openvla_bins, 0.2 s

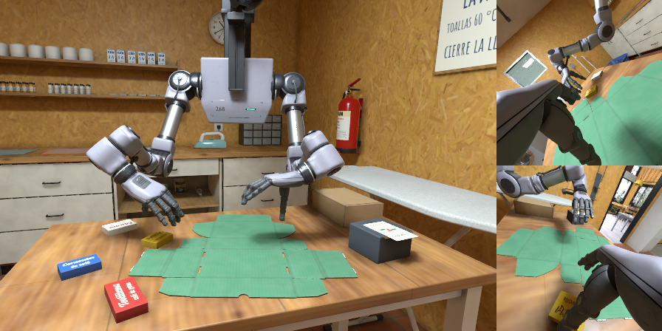R -248 139 869, 15 87 46, 93 3 -37, 96, tips 15 -12 123, 26 105 124, 5 106 125, -16 106 122, -40 102 103. L 44 122 857, -42 91 3, 91 42 3, 96, tips 15 12 123, 26 -105 124, 5 -106 125, -16 -106 122, -40 -102 103. Base. Camera 380, 2 -98 -17

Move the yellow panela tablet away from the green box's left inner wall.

128 129 128 128 128 128 255 128 130 128 128 126 128 128 126 128 128 126 128 128 126 129 128 129 128 128 128 128 255 128 128 128 128 128 128 128 128 128 128 128 128 128 128 128 128 128 128
